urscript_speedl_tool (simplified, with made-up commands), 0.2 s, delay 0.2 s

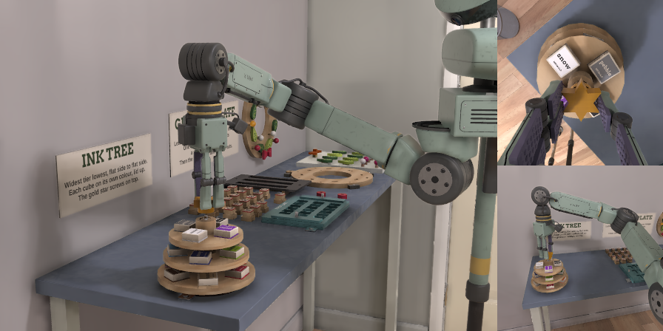R -80 278 1121, 0 100 0, -49 0 87, 39. Camera 450, 0 19 98, 100 0 0

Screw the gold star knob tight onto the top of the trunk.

speedl(in_tool([0.004, -0.005, 0.022, 0.04, 0.02, 0.00]), a=5)
rq_move(218)
